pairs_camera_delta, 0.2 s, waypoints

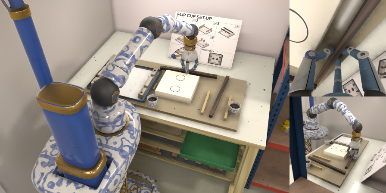R 248 -147 1574, 5 74 67, 31 -65 69, 22, tips 0 -20 146, 16 10 145, -16 10 145. Base. Camera 995, -4 -74 -67

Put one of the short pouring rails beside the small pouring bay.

position x=+0 y=-5 z=-4 rotation rx=+0.0 ry=+0.5 rz=-0.5 grip=-16 thumb thumb_x=+0 thumb_y=+4 thumb_z=-1 index index_x=-3 index_y=-3 index_z=-1 middle middle_x=+4 middle_y=-3 middle_z=-2 | base forward=+0 left=+0 turn_left=+0.0
